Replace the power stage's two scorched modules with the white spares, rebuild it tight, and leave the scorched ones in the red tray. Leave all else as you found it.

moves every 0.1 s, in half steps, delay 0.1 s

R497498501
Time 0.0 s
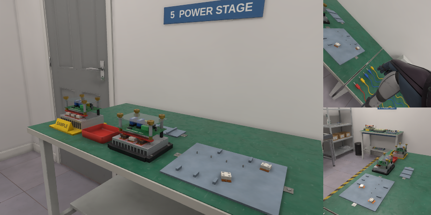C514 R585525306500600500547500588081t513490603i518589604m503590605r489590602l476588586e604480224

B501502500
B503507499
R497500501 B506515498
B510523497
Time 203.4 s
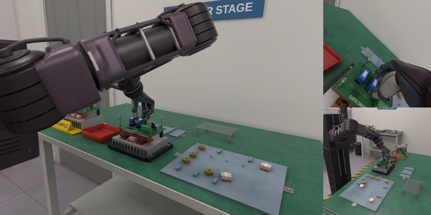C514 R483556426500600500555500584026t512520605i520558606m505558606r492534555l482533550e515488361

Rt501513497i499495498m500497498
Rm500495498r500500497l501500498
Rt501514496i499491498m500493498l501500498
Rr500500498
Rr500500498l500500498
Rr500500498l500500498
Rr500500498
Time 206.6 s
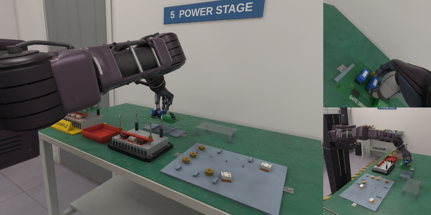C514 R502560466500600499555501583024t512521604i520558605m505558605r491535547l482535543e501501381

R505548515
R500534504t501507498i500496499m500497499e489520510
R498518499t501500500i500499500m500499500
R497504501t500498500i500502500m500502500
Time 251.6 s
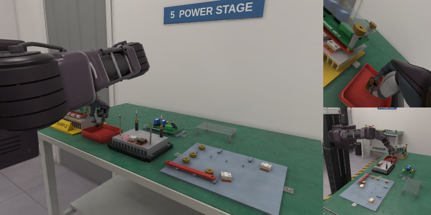C514 R438568450500600499555501584009t513524604i513554605m506537554r492536548l482534544e479506393

R498530499t500502500i500498500m500500501e502532501
R499516497t500501500i500499500l500499501e500518500
R499506497t500498500i500502500e502504501
Rt500496500i500504500
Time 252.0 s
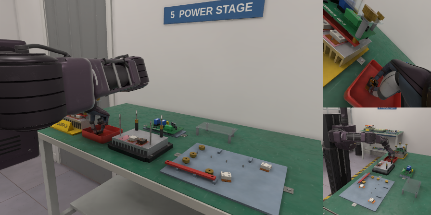C514 R437576450500600500555500584010t513523604i513555606m505537554r492536548l482535543e479514394

Rt500492500i500508500m500500502r500500501l500500501
Rt500494500m500499504l501499502
Rm500499506r500498503l501498503
Ri500501500r500499503
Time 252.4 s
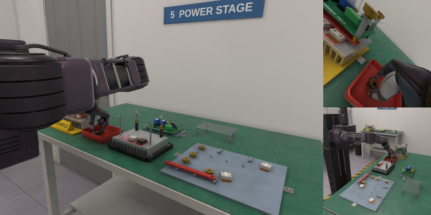C514 R438576450500600500555500584020t513517604i513562606m506537556r492536549l482534545e480513394

R500496500m500500503l500500501
R500480500m500500502r500500502l500500502
R501460498e504466498
R505444491499500497500r500500502e502446497
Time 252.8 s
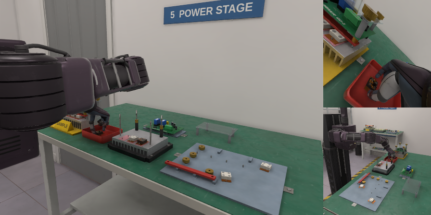C514 R438575450500600500555500584022t513516604i512563606m506536561r492535552l482532548e480513394

R516438484498500496500l500500501e511432490
R534434469495500492500r500500502e520422482
R552430456493500489500l500501501e532412470
R563428444490500485500e532406461
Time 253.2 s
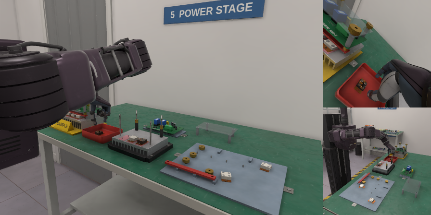C514 R440565448502600499555500584022t513515604i512563606m506536562r492535554l482532549e482500392

R565430441490500485500r500499501e530406453
R563434444489500487500e517400447
R559442447489500487500e503398444
R555454451489500487500e493406445
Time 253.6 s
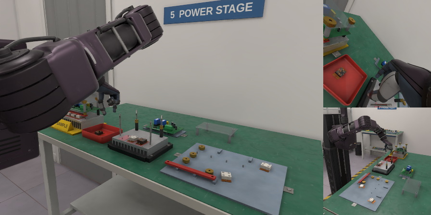C514 R452552438511599494555499584022t513515604i512563606m506536562r492534555l482533550e488482383

R554468453491500488500e488422449
R561484448491500488500e499440451
R572494441490500485500e520460451
R576500434490500485500e535478453
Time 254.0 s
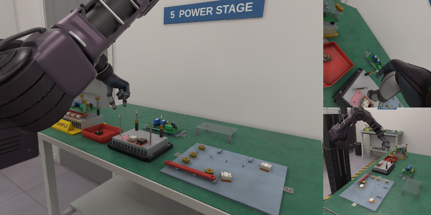C514 R466543427520597487555500584022t513515604i512563606m506536562r492534556l482533550e487466372

R573500436491502488500e539486453
R562502446493502489500
R552508456493500491500
R533522471495500492500
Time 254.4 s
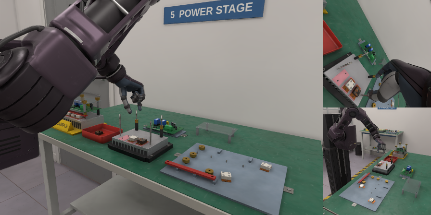C514 R481543414528594482555500583022t513515604i512563606m506536562r492534556l482533550e494462363

R519540483
R506556494
R498566499498500499500
R497560501e496534537
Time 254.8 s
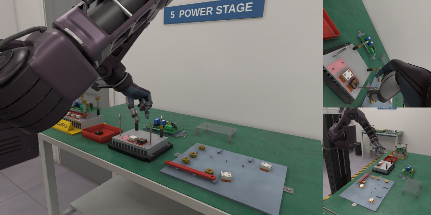C514 R486549410531593480555500583022t513515604i512563606m506536562r492534556l482533550e498465364

R497546501
R497524501
hold
hold
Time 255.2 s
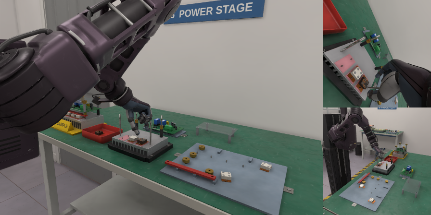C514 R486560410531593479555500583022t513515604i512563606m506536562r492534556l482533550e497471369

hold
R498500499
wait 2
R497516501
R497532501
R497540501
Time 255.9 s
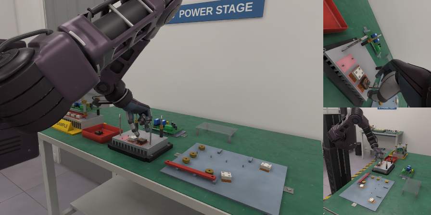C514 R486562410531593479555500583022t513515604i512563606m506536562r492534556l482533550e498472370

R499532502
R498520499
hold
hold
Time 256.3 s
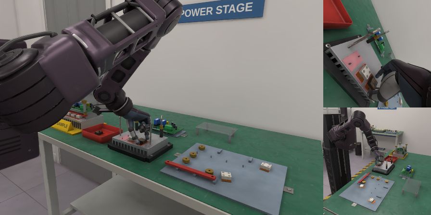C514 R486568410531593479555500583022t513515604i512563606m506536562r492534556l482533550e498477373

R497498501t500506500i500493499
Rt500503500i500495499
Rt501506499i501493499m500500499r500500499l500500499
Rt500504500i500496500m500500501r499500500l501500500
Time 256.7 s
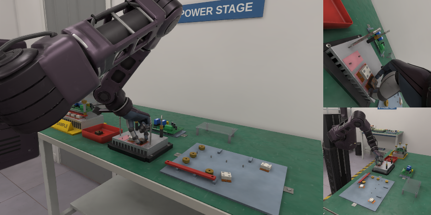C514 R486568410531593479555500583016t513519604i513559605m506536562r492534556l482533550e498477373

hold
Rt500502500i500497500
Rt500504500i500496500
Ri500496500
Rt500499500i500499500
Rt500504499i501495499m500500499r500500499l500500499
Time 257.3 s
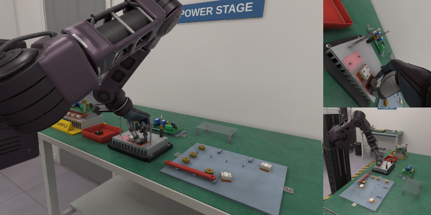C514 R486567410531593479555500583011t513523605i512555606m506536563r491534556l482533550e498477373

Rt501509498i502491497m500500497r500500497l500500498
hold
Rt501509498i501491498m500500497l501500498
Ri501491498m500500497r500500498l501500498
Rt501507498i501492498r500500498
